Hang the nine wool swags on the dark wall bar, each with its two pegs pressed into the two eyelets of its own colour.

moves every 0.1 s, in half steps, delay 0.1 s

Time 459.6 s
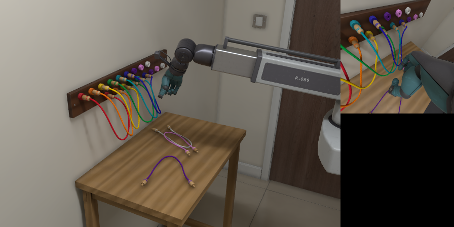C526 R494639560463588470489528595011t517526604i517569605m507535584r491531576l482532567e543592545

R537570446503446503500
R534572448503446503500r500500501l500500503
R530574449502448504500
R526578451502448505500l500500501
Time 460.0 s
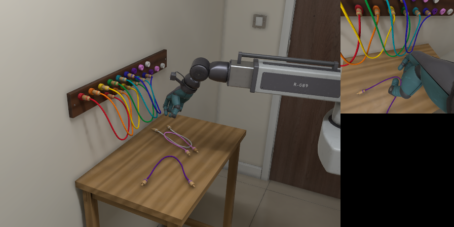C526 R501652549473588461457525587012t517526604i517569605m506536587r491531578l482532569e553602542

R522582451502448505500l500500501
R516586453502448504500
R509590457502448504500
R500594461500452504500
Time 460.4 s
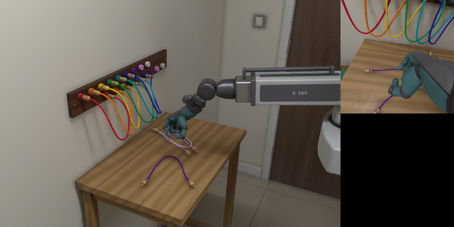C526 R505669538486589456427521565012t517526604i517569605m506536587r491532578l482532570e560617541

R492594467500456504500
R479588479499462503500
R467578491499468503500
R458560504499476503500
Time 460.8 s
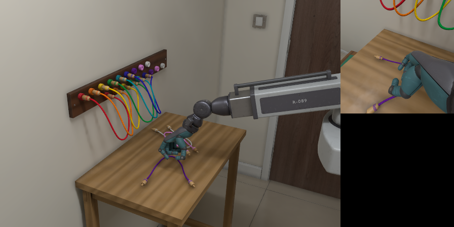C526 R503688532497588454410518540012t517526604i517569605m506536587r491532578l482532570e557633542

R457542512498484501500
R473520512
hold
R499500503
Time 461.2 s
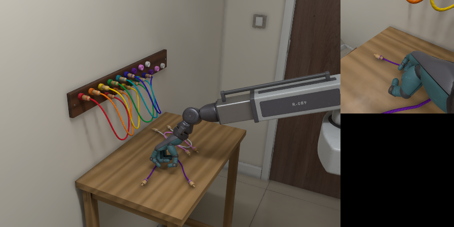C526 R497696533501588453407518531012t517526604i517569605m506536587r491532578l482532570e547642547

hold
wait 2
R497498479t500501500i500499500
R494496452498502501500t501504499i501495498m500499499r500499498l501500499
R485494428495502502500t500501500i500499500m499500500r500499500l500500501
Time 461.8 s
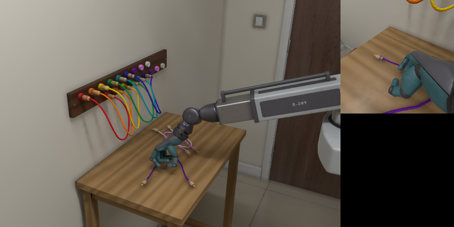C526 R496696532501588453407518531011t517526604i517569605m506536587r491532578l482532570e547642545

R474496417493502503500t500503499i500497499m500500499r500500499l501500500
R452500432493502503500t500500501i500501501m500501501r500500501l500500501
R436506459495502502500
R430510496
